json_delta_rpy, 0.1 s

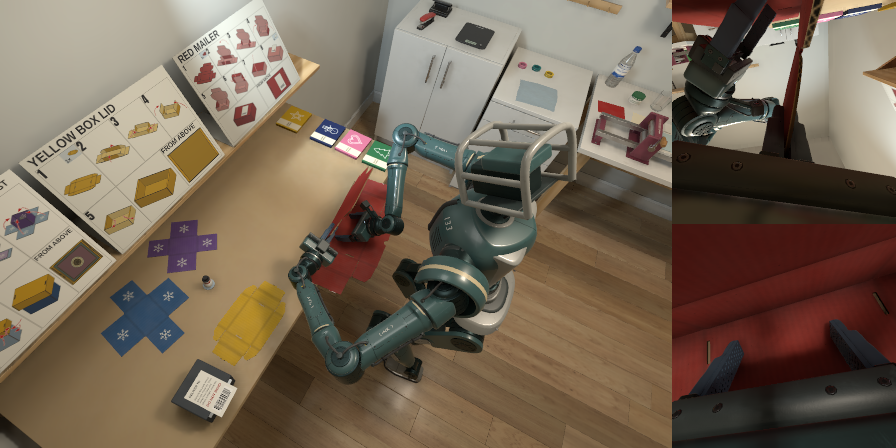R 430 15 818, 77 0 -64, 1 -100 0, 100. L 439 111 931, 1 -100 -2, 93 0 38, 3. Base. Camera 168 716 1957, 22 -51 -83, -88 -48 6

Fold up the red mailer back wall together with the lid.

{"left": {"position": {"x": 15.5, "y": 0.2, "z": 2.5}, "rotation": {"roll": -1.0, "pitch": 6.6, "yaw": -0.1}, "grip": 0.04}}
